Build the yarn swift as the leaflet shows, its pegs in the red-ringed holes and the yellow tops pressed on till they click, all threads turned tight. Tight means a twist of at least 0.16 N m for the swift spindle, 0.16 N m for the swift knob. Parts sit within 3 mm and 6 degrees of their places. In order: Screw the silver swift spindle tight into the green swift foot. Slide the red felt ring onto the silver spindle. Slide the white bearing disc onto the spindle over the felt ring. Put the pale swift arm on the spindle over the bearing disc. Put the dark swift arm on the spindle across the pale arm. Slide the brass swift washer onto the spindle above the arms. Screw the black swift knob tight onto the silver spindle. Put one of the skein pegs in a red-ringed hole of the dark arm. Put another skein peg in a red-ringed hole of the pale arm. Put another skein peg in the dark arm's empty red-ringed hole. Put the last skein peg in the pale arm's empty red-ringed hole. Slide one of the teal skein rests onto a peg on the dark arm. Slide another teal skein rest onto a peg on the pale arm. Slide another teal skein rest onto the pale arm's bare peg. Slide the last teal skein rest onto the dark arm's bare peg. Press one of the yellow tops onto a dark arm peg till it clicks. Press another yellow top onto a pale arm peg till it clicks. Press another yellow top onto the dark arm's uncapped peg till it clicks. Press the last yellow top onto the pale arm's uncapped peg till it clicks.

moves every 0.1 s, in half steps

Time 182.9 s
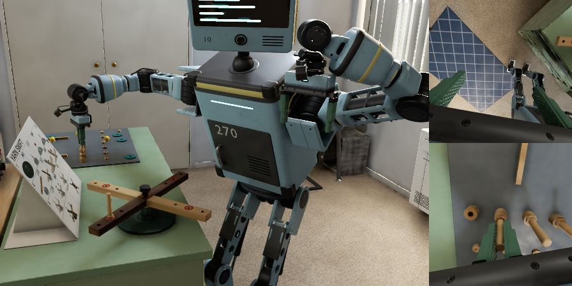C518 R362639677500600500442500582011e430577712 L556567500500600500423500564110e625548502

R511450486
R523466470
R539484452500498500500e507504505
R554492434500496500500e504506503
R562490421500494500500e500504500
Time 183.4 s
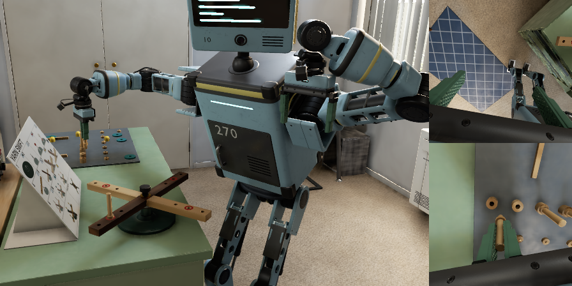C518 R370630667499600500441499581011e432577713 L556567500500600500423500564110e625548502

R565490418e493500495
R567492416498496498500e488498490
R565492416498494498500e480494484
R565492416e472500477
R565488416500496500500
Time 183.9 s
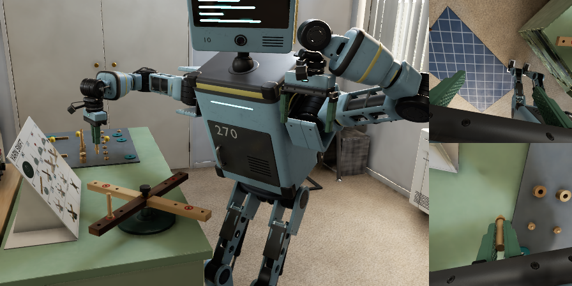C518 R388628644499600500437500578011e427576710 L556567500500600500423500564110e625548502

R567490416500494500500
R567492416498494498500
R567492416498496498500
R567490416500496500500
R565490418500494500500
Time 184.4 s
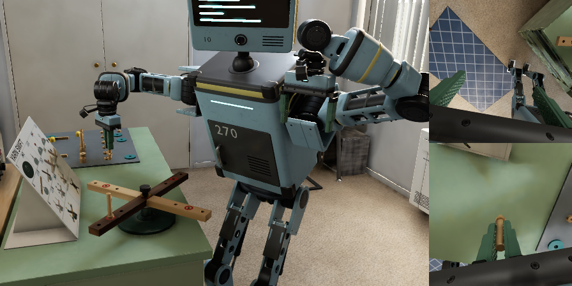C518 R404625624500600500434499576011e416574698 L556567500500600500423500564110e625548502

R565490418
R567492418498496498500
R567490416498494500500e454482401
R567490416500494500500
R567490416500494500500
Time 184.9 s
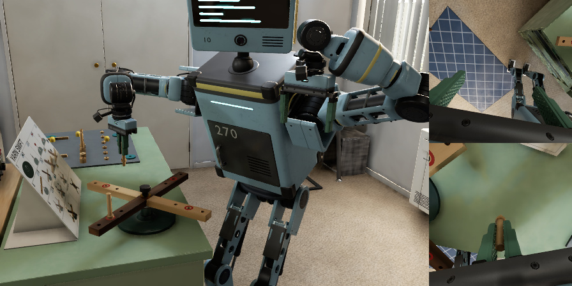C518 R423622599499600500431499572011e403570673 L556567500500600500423500564110e624548502

R567492416
R565490418498496498500
R565490418498494498500e493484385
R567490416498494500500e505480379
R567490416500496500500e512480380
